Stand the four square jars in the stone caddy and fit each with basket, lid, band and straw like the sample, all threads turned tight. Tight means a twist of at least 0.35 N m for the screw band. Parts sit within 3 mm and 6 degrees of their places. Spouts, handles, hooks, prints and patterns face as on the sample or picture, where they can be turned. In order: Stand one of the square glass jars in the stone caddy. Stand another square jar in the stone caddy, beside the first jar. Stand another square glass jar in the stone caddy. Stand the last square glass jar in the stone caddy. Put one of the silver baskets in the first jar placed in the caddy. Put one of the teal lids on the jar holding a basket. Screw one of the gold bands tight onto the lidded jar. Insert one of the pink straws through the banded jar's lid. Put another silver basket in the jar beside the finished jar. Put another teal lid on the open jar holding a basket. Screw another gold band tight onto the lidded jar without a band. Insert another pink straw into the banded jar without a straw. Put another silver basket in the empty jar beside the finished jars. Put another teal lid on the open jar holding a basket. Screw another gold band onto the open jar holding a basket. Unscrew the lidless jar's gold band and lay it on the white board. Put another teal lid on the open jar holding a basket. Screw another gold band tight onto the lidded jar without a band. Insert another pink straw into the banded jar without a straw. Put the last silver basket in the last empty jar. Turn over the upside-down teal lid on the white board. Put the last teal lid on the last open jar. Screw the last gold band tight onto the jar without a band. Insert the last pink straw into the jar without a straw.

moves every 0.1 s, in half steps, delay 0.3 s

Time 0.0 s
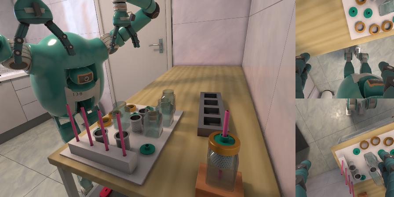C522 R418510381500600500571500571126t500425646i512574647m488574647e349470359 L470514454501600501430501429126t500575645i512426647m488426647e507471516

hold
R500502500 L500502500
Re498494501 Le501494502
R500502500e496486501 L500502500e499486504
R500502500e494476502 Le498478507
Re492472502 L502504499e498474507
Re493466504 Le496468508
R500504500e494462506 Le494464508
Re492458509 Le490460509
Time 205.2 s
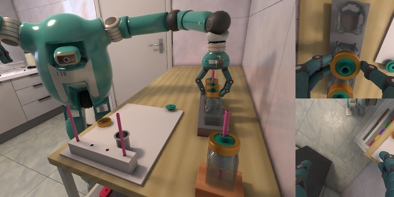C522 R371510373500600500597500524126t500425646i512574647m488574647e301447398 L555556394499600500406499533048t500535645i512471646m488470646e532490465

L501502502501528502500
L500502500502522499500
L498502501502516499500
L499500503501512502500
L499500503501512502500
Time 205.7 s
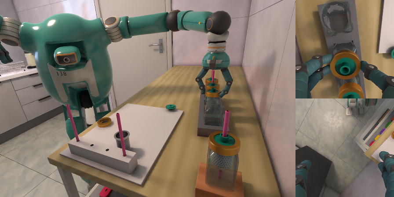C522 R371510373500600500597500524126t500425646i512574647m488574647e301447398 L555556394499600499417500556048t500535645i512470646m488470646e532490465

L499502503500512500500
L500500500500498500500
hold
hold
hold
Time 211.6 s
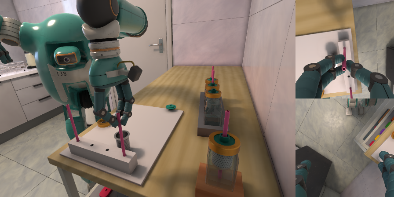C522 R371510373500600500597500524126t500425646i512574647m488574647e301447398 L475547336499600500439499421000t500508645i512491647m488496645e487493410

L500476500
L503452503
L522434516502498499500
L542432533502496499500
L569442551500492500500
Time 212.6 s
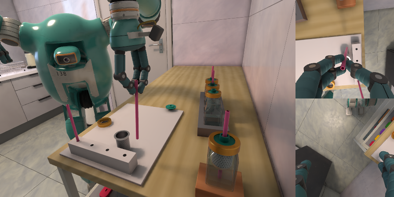C522 R371510373500600500597500524126t500425646i512574647m488574647e301447398 L492528349501600501445501417000t500508645i512491647m488496645e506484422

L599470573503488497500
L599472573501486497500
L594472570501488497500
L591474567503488497500
L585480561504488499500
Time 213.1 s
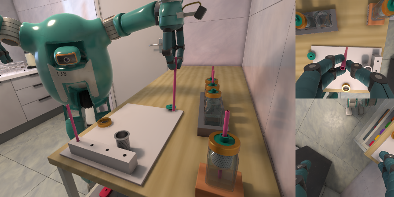C522 R371510373500600500597500524126t500425646i512574647m488574647e300447398 L519520369503600502455503411000t500508645i512491647m488496645e522480442

L577484557502490499500
L569488549501492497500
L560492543501492497500
L550498536501494497500
L541502529501496497500
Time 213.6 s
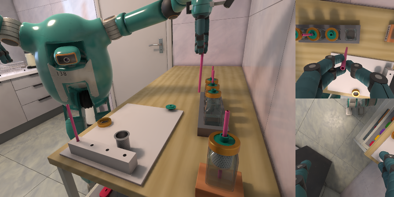C522 R371510373500600500597500524126t500425646i512574647m488574647e301447398 L541514386504600504465505406000t500508645i512491647m488496645e528476455

L530508520502496499500
L519512513
L509510508
hold
hold
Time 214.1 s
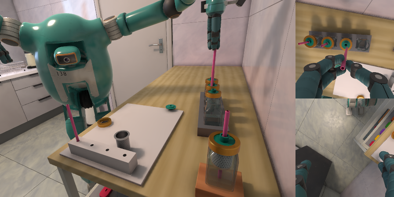C522 R371510373500600500597500524126t500425646i512574647m488574647e301447398 L552515394505600505470507405000t500508645i512491647m488496645e529476460

hold
L499504498499500498500
L499508496501500496500
L499512498501500496500
L499516498t500496499i500509496
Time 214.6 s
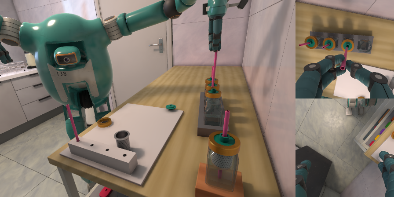C522 R371510373500600500597500524126t500425646i512574647m488574647e301447398 L553516394505600505470507405000t500508645i512491647m488496645e530477460

L500524500
L500534500
L500546500
L500556500
L500560500
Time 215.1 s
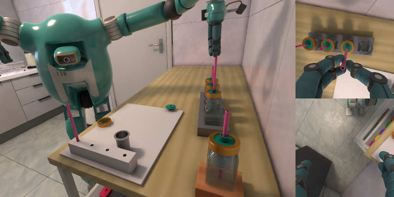C522 R371510373500600500597500524126t500425646i512574647m488574647e301447398 L553521394507600506470508405000t500508646i512492647m488496645e530478461

L502560499
L500560500
L500558500e503512501
L500544500
L500528500
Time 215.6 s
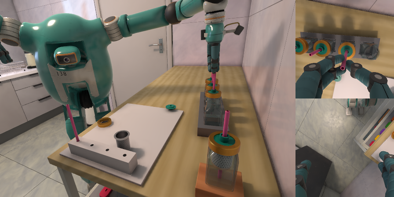C522 R371510373500600500597500524126t500425646i512574647m488574647e301447398 L553537394507600506470508405000t500508646i512492647m488496645e531484463

L501518502
L500510500
hold
hold
hold
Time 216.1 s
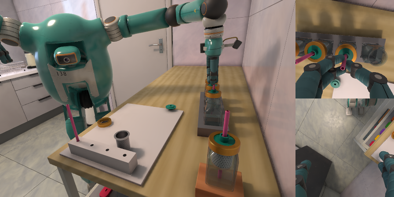C522 R371510373500600500597500524126t500425646i512574647m488574647e301447398 L553545394507600505470507405000t500508646i512492647m488496645e532485463

L501500502500498500500t500498499i500504498
Lt500499500i500501500
L500500500t500502500i500498500m500498500
L500496500t500503500i500497500m500497500
L500478500500502500500t500504499i500496499m500495500
L497452499500500500500t500508500i500493500m500491501
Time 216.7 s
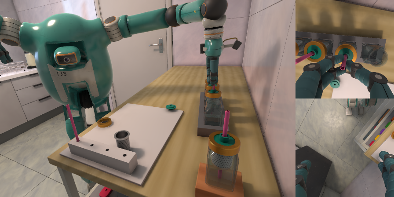C522 R371510373500600500597500524126t500425646i512574647m488574647e301447398 L553545394507600505471507405000t500509646i512490648m488496645e532485463

L482428491500494500500t500515500i500486500m500483502
L462420481498488501500t500521500i500480499m500476501
L429442462499478503500t500521500i500479500m500476501
L404476449499468503500i500485500
L392506445499466503500i500492500
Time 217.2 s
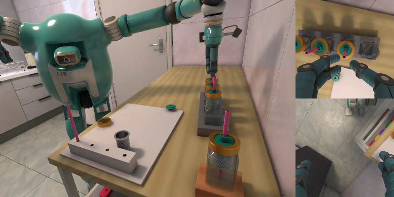C522 R371510373500600500597500524126t500425646i512574647m488574647e301447398 L549531392507600505474507404030t500525646i512477647m488479646e531481462

L392522445497466503500
L392534447497464503500
L394538446497464503500
L396542445497464503500
L397546447496464501500e466520442
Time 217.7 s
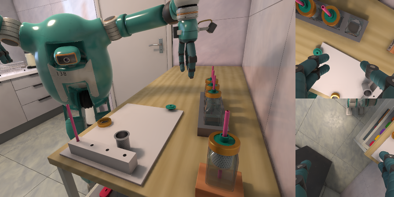C522 R371510373500600500597500524126t500425646i512574647m488574647e301447398 L522532378503600505505505400059t500539646i512462647m488463647e526484449

L397550449496464501500
L397550449496464501500
L400554451496464501500
L404558451496466501500
L417560458496468501500
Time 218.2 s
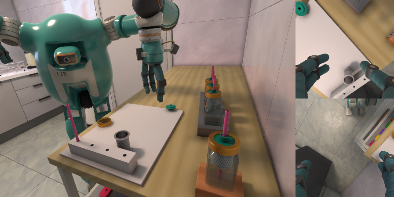C522 R371510373500600500597500524126t500425646i512574647m488574647e301447398 L494545364501600503537502407059t500539646i512462647m488463647e516491433

L432558465496474501500
L455552479498482501500
L475544489
L490526495498498501500
hold
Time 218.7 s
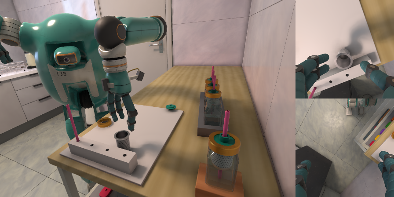C522 R371510373500600500597500524126t500425646i512574647m488574647e301447398 L473560353500600501560501420059t500539646i512462647m488463647e504500421

hold
L500500500500500500500
L500502500t500496500i500504500m500504500
L500516500t500495500i500505500m500505500
L500530500t500495500i500505500m500505500
L500530500t500495500i500505500m500505500
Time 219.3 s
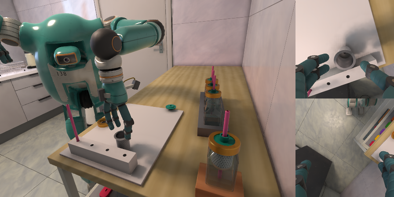C522 R371510373500600500597500524126t500425646i512574647m488574647e301447398 L472563353500600500561500421059t500539646i512462647m488463647e503501420

L500520500t500495500i500506500m500505500
Lt500494500i500506500m500505500
Lt500494500i500506500m500506500
Lt500494500i500506500m500506500
Lt500494500i500506500m500506500
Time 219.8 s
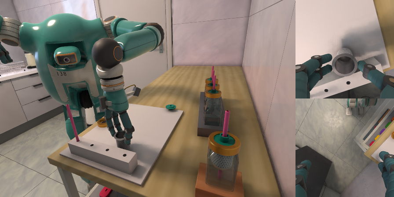C522 R371510373500600500597500524126t500425646i512574647m488574647e301447398 L472569353500600501561501421044t500531646i512470647m488470647e502504420

Lt500499500i500501500m500506500
Lt500496499i500503499m500502499
Lt500493497i500505498m500504498
Lt500489497i500508498m500506498
Lm500507498
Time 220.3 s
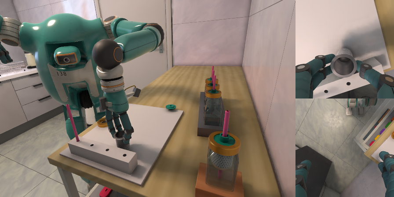C522 R371510373500600500597500524126t500425646i512574647m488574647e301447398 L472569353500600501561500421035t500527646i512474647m488476647e502504420

Li500508498
L503498501
L514484504
L532468508
L560456516501500502500
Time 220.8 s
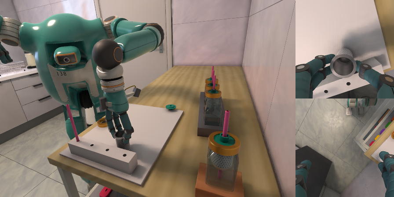C522 R371510373500600500597500524126t500425646i512574647m488574647e301447398 L472569353500600500561500421032t500524645i512475647m488475647e502504420

L585452523503500501500
L602450528503500501500
L609448530503500501500
L613448531
L613450531503500501500
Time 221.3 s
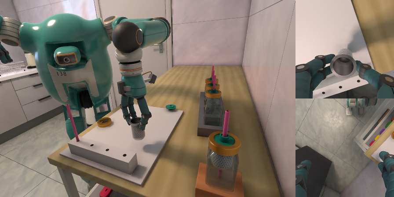C522 R371510373500600500597500524126t500425646i512574647m488574647e301447398 L490558358499600501561502421032t500524645i512475647m488475647e512498428

L613452531
L613454531503500501500
L616458532
L614464532502500499500
L606476529502500499500
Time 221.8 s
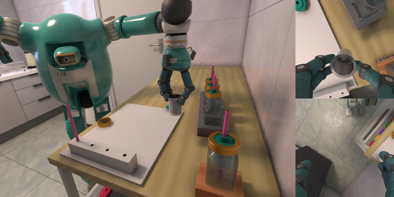C522 R371510373500600500597500524126t500425646i512574647m488574647e300447398 L520545366497600503561504421032t500524645i512475647m488475647e521490439

L592488525502500499500
L564508517502500499500
L539522510
L518520505
hold
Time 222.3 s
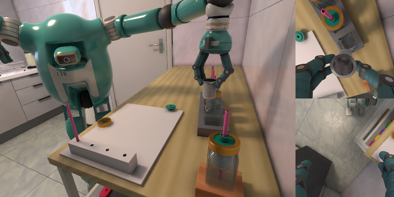C522 R371510373500600500597500524126t500425646i512574647m488574647e301447398 L546540373496600504561506421032t500524645i512475647m488475647e522488440

hold
hold
hold
L500506500502500499500
L500510500
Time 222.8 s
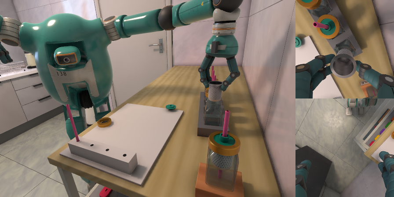C522 R371510373500600500597500524126t500425646i512574647m488574647e301447398 L548542374497600504561506421032t500524645i512475647m488475647e522489440

L499512498501500497500
L500514500
L498518501
L501524502
L500528500
L499530498
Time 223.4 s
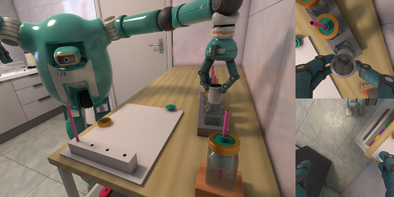C522 R371510373500600500597500524126t500425646i512574647m488574647e301447398 L548545374498600506561506421032t500524645i512475647m488475647e521490440

L500526500
L500520500
L500512500
L500508500
hold
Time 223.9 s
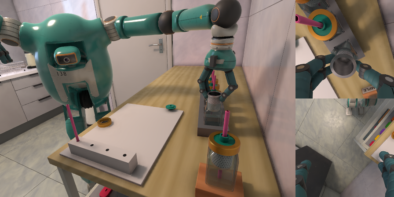C522 R371510373500600500597500524126t500425646i512574647m488574647e301447398 L548553374498600506561506421032t500524645i512475647m488475647e521494440

hold
L500502500t500494498i500506498m500506498
L500504500t500498500i500502500m500502500
L500506500t500501500i500499500m500499500
L500508500t500502500i500497500m500497500
L500510500t500503499i500496500m500496500
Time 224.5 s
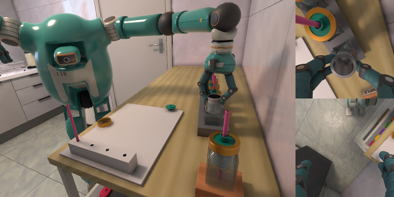C522 R371510373500600500597500524126t500425646i512574647m488574647e301447398 L548554374498600505561506421032t500525645i512475647m488476646e521494439

L501506502t500503499i500495500m500495500
L496484506502500499500t500512500i500486501m500486501
L490460514505500496500t500513500i500482500m500481500
L476458531512500486500t500510500i500489500m500488500
L461478548522502476500i500497500m500496500
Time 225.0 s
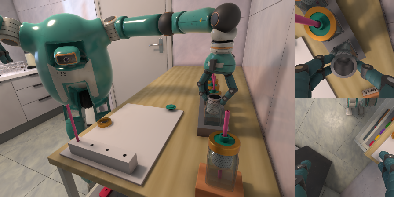C522 R371510373500600500597500524126t500425646i512574647m488574647e301448398 L548554374498600506561506421040t500529645i512472646m488472646e522494440

L453498557527502472500m500501500
L453506555528502470500
L455512555531502471500i500501500
L453514555529502472500m500501500e495492491
L453516555529502472500e491484486
